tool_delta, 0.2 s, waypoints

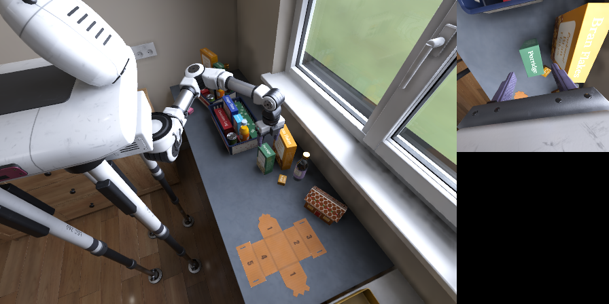R 134 708 617, 0 100 -1, 91 0 42, 72. Base. Camera 921, -5 78 62, 100 6 0

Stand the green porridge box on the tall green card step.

R495500509500500501500 B500500500
